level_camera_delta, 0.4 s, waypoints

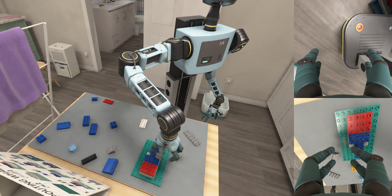R 96 581 372, 5 99 10, -88 0 48, 38, tips 18 -27 131, 19 27 131, -19 27 131, -19 -27 131. L 594 1030 1016, -16 98 -7, -89 -17 -42, 112, tips 19 66 131, 19 -66 131, -19 -66 131, -19 66 131. Base. Camera 1499, 2 62 78, 100 -3 0

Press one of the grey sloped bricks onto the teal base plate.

R530500525509398500499t500499500i500500500m500500500r500500500 L500500500i500500500m500500500r500500500 B500500500
